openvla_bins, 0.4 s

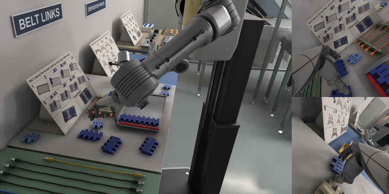R -158 -118 1664, -6 85 52, 0 -52 85, 58, tips 13 14 134, 25 88 136, 7 88 136, -11 43 72. L -188 105 1122, -9 87 49, 97 19 -14, 104, tips 9 11 133, 25 -111 135, 7 -113 135, -11 -43 71. Base. Camera 729, 6 -87 -48

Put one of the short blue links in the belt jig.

128 128 128 128 128 128 142 128 128 128 128 128 128 128 128 128 128 128 128 83 148 122 128 131 127 255 128 128 128 128 128 128 128 128 128 128 128 128 128 128 128
